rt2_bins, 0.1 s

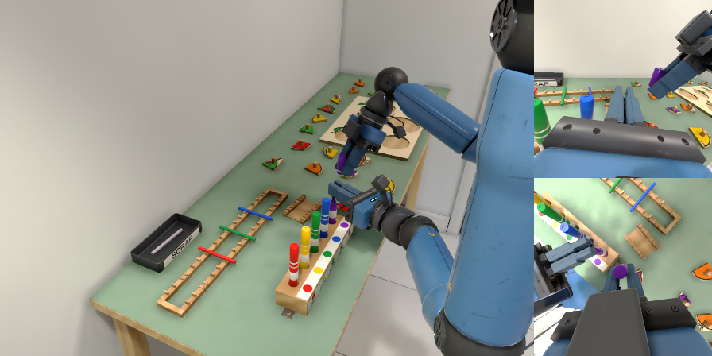R 528 -41 150, 12 45 -88, 96 -27 0, 17. L 487 30 142, 100 -1 -3, -1 -100 0, 7. Base. Camera -61 659 707, 66 -52 -54, -62 -78 -1

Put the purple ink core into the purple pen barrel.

0 128 128 128 128 128 128 255 128 128 124 128 128 128 243 128 128 128
